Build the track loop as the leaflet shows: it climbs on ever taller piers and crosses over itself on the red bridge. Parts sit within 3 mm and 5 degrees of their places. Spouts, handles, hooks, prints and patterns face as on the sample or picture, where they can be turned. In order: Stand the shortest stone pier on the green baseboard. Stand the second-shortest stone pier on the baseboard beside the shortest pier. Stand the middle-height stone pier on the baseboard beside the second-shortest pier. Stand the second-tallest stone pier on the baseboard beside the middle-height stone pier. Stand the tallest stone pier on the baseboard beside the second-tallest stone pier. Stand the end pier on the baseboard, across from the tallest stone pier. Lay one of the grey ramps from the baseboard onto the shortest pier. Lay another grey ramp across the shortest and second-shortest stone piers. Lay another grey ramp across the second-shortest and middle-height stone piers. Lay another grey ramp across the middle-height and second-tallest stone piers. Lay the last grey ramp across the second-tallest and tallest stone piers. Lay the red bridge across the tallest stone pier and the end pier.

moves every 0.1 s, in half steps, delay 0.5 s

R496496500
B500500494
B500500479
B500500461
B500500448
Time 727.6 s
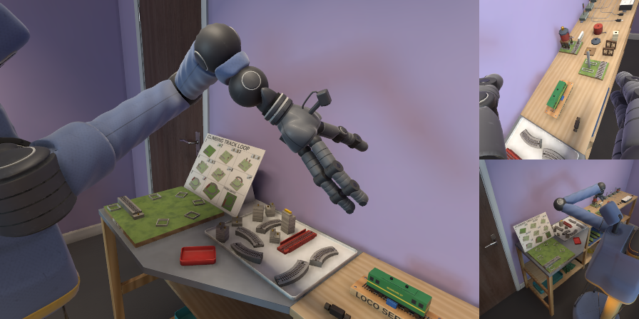C516 R558541383582556487462534414152t500408677i515590678m485590678e453511494

R498498496 B500500443
B500500448
B500500462
B500500481
hold
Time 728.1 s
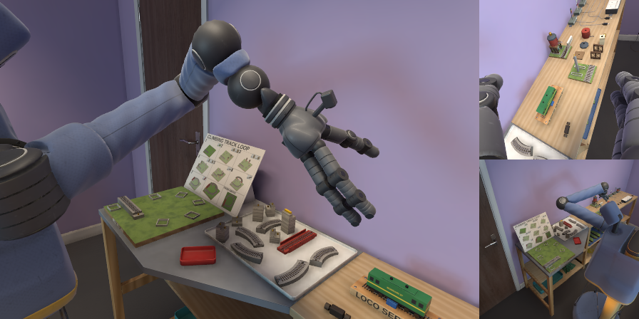C516 R557541366580556480455534417152t500408677i515590678m485590678e459511488

hold
hold
hold
hold
hold
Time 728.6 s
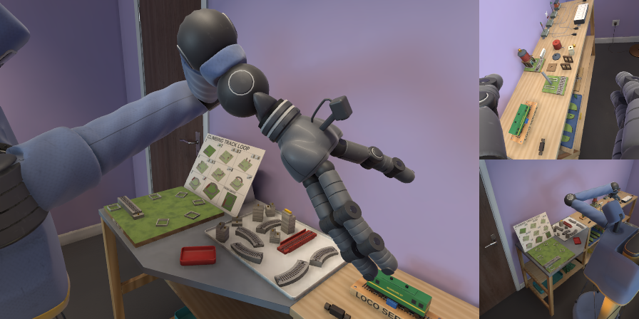C516 R552541338577557470445534424152t500408677i515590678m485590678e473511469

hold
R492492494498504502500t500507500i500493500m500493500
R487486485498508504500t500512500i500488500m500488500
R479476473496516506500t500511500i500489500m500489500
R472468461492522508500t500509499i500490499m500490499
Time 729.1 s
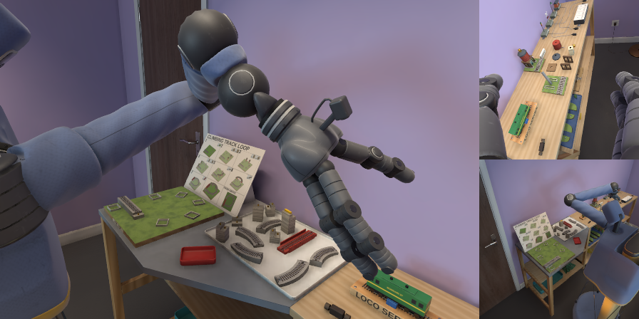C516 R552541338577557470445534424152t500408677i515590678m485590678e473511469

R466462450490528510500t500506499i500496499m500496499
R461456444491532512500t500501500i500501500m500501500
R459454438489534513500t500504502i500494501m500494501
R457450440489536513500t500499500i500498500m500498500
R454446450488538511500t500504501i500496501m500496501e534552490
